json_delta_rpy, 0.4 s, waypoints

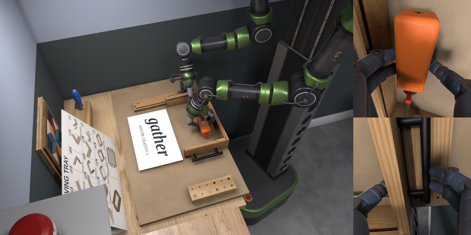R 323 -273 900, 1 -1 -100, -29 -96 1, 45, tips 0 -31 145, 12 31 146, -12 31 146. L 366 -80 910, -31 1 -95, 90 -33 -30, 35, tips 0 28 145, 12 -25 145, -12 -25 145. Base. Camera 893 571 1951, -33 -55 -77, -84 54 -3

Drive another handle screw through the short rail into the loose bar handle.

{"right": {"position": {"x": -0.6, "y": 0.3, "z": -5.8}, "rotation": {"roll": -0.4, "pitch": 0.4, "yaw": 0.3}, "grip": 0.24, "thumb": {"thumb_x": 0.0, "thumb_y": 28.9, "thumb_z": -10.8}, "index": {"index_x": 0.0, "index_y": -23.7, "index_z": -6.7}, "middle": {"middle_x": 0.0, "middle_y": -24.9, "middle_z": -7.7}}, "left": {"position": {"x": -2.4, "y": -11.0, "z": 1.5}, "grip": 0.17, "thumb": {"thumb_x": 0.0, "thumb_y": -37.9, "thumb_z": -18.0}, "index": {"index_x": 0.0, "index_y": 27.1, "index_z": -10.1}, "middle": {"middle_x": 0.0, "middle_y": 30.0, "middle_z": -13.0}}}
